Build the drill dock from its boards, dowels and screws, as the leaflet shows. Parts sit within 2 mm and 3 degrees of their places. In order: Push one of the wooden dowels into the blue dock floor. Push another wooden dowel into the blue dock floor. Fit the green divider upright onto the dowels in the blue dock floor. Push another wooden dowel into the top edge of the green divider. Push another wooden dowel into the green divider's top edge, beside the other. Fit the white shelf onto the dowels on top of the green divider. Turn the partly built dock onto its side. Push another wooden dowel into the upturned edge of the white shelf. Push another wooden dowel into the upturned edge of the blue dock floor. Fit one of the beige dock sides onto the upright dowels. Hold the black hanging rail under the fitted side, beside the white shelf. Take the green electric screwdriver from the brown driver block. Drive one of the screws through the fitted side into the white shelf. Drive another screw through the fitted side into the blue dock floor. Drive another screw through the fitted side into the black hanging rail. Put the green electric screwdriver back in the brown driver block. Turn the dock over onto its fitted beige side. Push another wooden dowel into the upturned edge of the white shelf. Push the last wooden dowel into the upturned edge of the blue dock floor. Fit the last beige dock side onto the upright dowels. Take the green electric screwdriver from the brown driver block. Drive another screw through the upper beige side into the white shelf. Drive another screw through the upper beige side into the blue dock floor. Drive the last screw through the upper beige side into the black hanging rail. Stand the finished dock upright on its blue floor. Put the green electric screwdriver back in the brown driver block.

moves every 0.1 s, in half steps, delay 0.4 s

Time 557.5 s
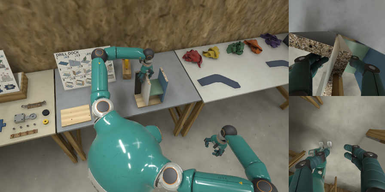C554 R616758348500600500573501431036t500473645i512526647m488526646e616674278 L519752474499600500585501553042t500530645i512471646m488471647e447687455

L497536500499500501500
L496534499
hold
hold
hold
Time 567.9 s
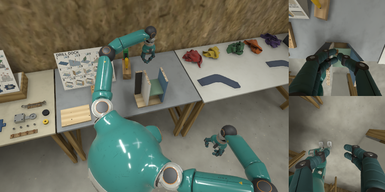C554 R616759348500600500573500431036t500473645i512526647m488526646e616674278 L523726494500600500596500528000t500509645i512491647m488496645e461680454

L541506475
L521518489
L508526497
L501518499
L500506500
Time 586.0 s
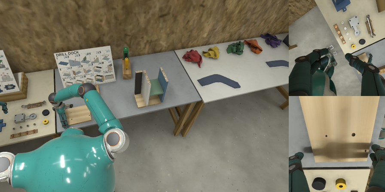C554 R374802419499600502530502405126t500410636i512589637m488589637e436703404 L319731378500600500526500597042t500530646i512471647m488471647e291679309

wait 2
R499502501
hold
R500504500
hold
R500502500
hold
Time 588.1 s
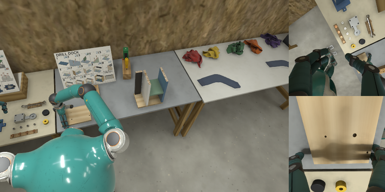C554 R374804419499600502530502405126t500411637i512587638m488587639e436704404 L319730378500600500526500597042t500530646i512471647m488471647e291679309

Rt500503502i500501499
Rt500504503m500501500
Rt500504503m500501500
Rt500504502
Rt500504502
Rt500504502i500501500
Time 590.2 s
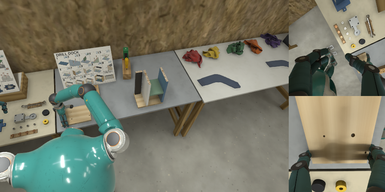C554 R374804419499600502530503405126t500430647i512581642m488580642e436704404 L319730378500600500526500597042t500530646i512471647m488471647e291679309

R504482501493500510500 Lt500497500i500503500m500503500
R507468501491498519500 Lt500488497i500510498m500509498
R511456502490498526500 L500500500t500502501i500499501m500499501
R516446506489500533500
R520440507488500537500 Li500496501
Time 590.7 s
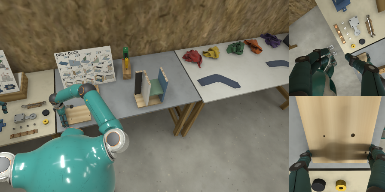C554 R375803419498600502530503405126t500429647i512581642m488580642e437703404 L319731378500600500526500597039t500528645i512472647m488472646e291679309

R527442508487500539500
R530446508484500539500
R535448509484500539500 Lt500501500
R539450511487500539500
R543454512487500539500 L500500500501500501500
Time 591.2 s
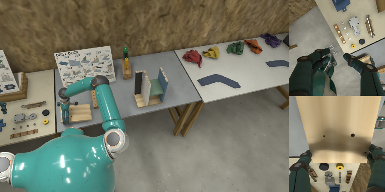C554 R377791420472596494530503405126t500429647i512580642m488580642e456694412 L319731378500600500526500597034t500526646i512475647m488474647e291679309

R545460513485498538500
R548464516485498538500
R550466516487500539500
R555468517487500539500
R555472517487500539500
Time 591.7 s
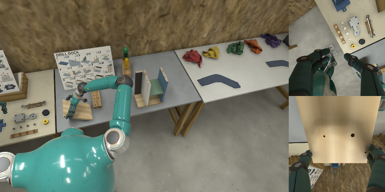C554 R386776422439577483529502404126t500429647i512580642m488580642e489700416 L319731378499600501526499597036t500527646i512474647m488474647e291679309

R556476518487500539500
R556480518487500539500 L503498500
R556480518487498539500 L514496502500504500500
R556478518487498539500 L527498506500508500500
R556472515489500539500 L543502512500512500500
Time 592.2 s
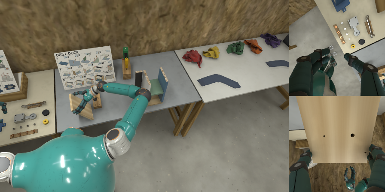C554 R400766427416548475529501404126t500429647i512580642m488580642e515720409 L319731378499600501526499597036t500527646i512474647m488474647e291679309

R553462507498500536500 L560506516500516500500
R542448486513498528500 L578508521500522500500
R529436467527498518500 L589510523500526500500
R522436458535500515500 L593510525500526500500e524486575
R520444454539502513500 L593510525500526500500
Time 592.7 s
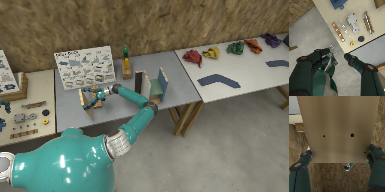C554 R416759431405511471529501404126t500429647i512580642m488580642e525737398 L325730379499600501531499595036t500527646i512474647m488474647e292679312

R520458454537502512500 L593510525500526500500
R522468455537502512500 L593510525500526497500
R522478455539502511500 L592508526500526497500
R519486455540502512500e531494466 L592508526500526500500
R519498455540502512500 L595508526500526500500
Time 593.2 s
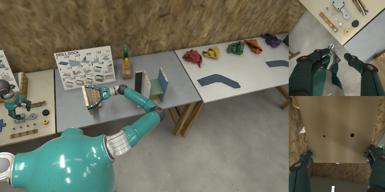C554 R424743423404500472527530408126t500429647i512580642m488580642e536736390 L349733386499600501552500585036t500527646i512474647m488474647e297676332

R520508456539502511500 L595510526501526499500e565496571
R520516456539502511500 L593510525501526499500e572496567
R519524455539502511500 L593510525500526500500
R519536455539502511500 L593510525500526500500
R519544458539502511500 L592510526501526499500
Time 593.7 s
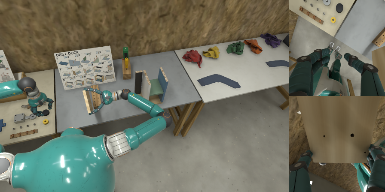C554 R430738411403500475519564426126t500429647i512580642m488580642e546735380 L375735393499600501572500570036t500527646i512474647m488474647e311676354

R519552458540502509500 L594508527501526499500
R520562456542502510500 L595508526501526499500
R520574456542502510500 L593508525500526500500
R518580459540502509500 L593510525500526500500
R512576465534504507500t500531490i500461500m500464499 L592510523501526499500
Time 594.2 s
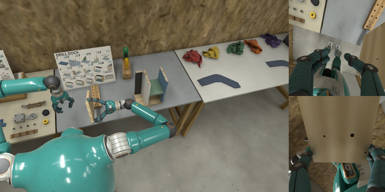C554 R435746399403499478510588454126t500429647i512580642m488580642e551741366 L401738400500600501587500550036t500527646i512474647m488474647e332677371

R511572470529502504500t500521487i500470497m500474496 L582512522501524499500
R512558478521500503500t500517486i500474492m500475492 L558520517501516499500
R506534487513500501500t500455502i500491497m500489497 L529522510501508499500
R500514497t500459507i500494500m500495500 L507514504
Rt500473505i500499502
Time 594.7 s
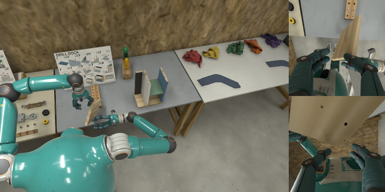C554 R440766388402499481501599489042t500481648i512540650m488539651e551754349 L427740406500600500596500527036t500527646i512474647m488474647e357680381

R499498501500500500500t500505500i500502501m500497501
Rt500504500m500495500
R500500500t500505500m500495500
Rt500505500m500495500 L500500500
Rm500495500
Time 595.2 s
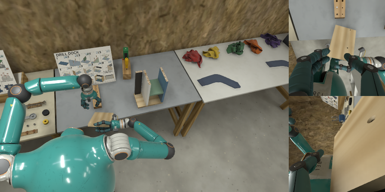C554 R441774385402499481499600499043t500457646i512518647m488517646e549758343 L435744409500600501598500519036t500527646i512474647m488474647e365683382

Rt500505500m500495500
Rt500506500m500495500
Rt500506500m500495500
Rt500506500
Rt500506500
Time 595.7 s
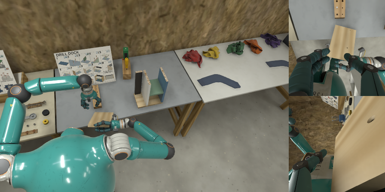C554 R441774385402499481499600499032t500467646i512521647m488510647e549758343 L435744409500600501598499519036t500527646i512474647m488474647e364683382

Rt500506500
Rt500506500
Rt500506500
Rt500506500
Rt500506500
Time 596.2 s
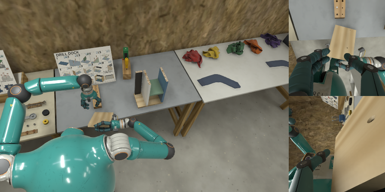C554 R441774385402499481499600499021t500475646i512521647m488504647e549758343 L435744409500600501598499519036t500527646i512474647m488474647e364683382

Rt500506500
Rt500506500
Rt500506500
Rt500506500
Rt500505498i500496499m500497499
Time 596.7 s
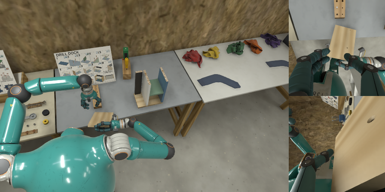C554 R441774385402499481499600499011t500484646i512521647m488504647e549758343 L435744409500600501598499519036t500527646i512474647m488474647e364683382

Rt500520488i500482493m500484491
Rt500532475i500470485m500472482
Rt500534471i500469483m500469478
Rt500522482i500482491m500476484
Rt500512491i500489496m500486492
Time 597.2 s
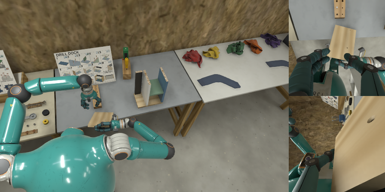C554 R441774385402499481499600499003t500492646i512521647m488504647e549758343 L435744409500600501598499519036t500527646i512474647m488474647e364683382

Rt500506497i500495499m500494499
Rt500501500i500499501m500498502 L500498500499498499500t500502500i500498500m500498500
Rt500499501i500501502m500499502 L502498504493490496500
Rt500496504i500502503m500502503 L503502508485482492500
Rt500492506i500505504m500506504 L505508510478474488500
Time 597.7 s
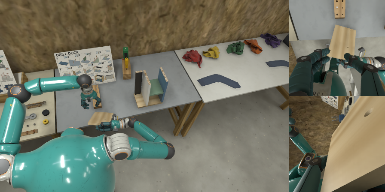C554 R441774385402499481499600499000t500508636i512505641m488490639e549758343 L435744409500600501598499519036t500527646i512474647m488474647e364683382

Rt500492505i500505503 L505512510474470487500
Rt500493503m500505502 L503512508475470489500
L500510508478472488500
Rt500493503 L499508507480474490500
Rt500493503m500506503 L499508507481476494500
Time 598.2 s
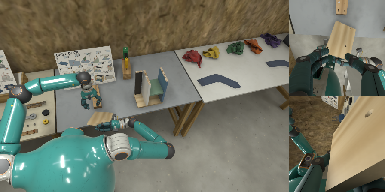C554 R441774385402499481499600499000t500507639i512508645m488494645e549758343 L436745410506599491595497532040t500529646i512472647m488472647e364687383

L500508506483480495500
Rt500493502i500498499 L500508503484482494500
Rm500507504 L497508503484480494500
L496506504484480494500
Ri500497499m500508505 L497506503483482495500
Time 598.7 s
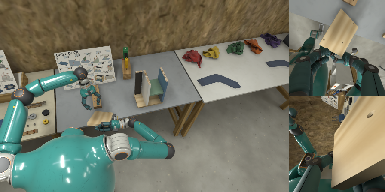C554 R441774385402499481500600499000t500505639i512513647m488493644e549758343 L436747411520594473583498556040t500529646i512472647m488472647e363694384

L496508502483482495500
L496508502484482497500
L495508503484480497500
L496508502481478497500
L493510502480478495500
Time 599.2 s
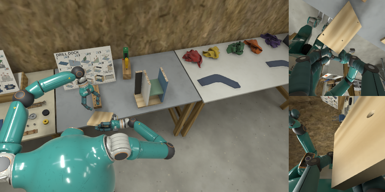C554 R441774385402499481500600499000t500503638i512513647m488491644e549758343 L436749412531588464571504570040t500529646i512472647m488472647e361699385

L492510500478478494500
L490510499477476496500
Ri500497499 L490512499473472497500
L487512499470470497500
L484514499469470496500
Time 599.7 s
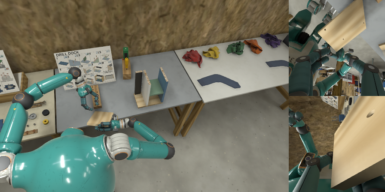C554 R441774385402499481499600499000t500503639i512513647m488490644e549758343 L435751412542580456557514581040t500529646i512472647m488472647e358705385

L484514497469470496500
L483516495467470498500
L481514494467470498500
L480516495467470498500
L478516494466470499500
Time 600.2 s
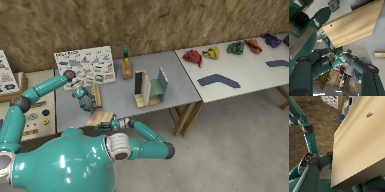C554 R441774385402499481499600499000t500503639i512512646m488490644e549758343 L432754412557566450536535587040t500529646i512472647m488472647e351712384

L480516493466470499500
L477514493466472499500
L475516491466472499500
L477516490465472501500
L475516489465472501500
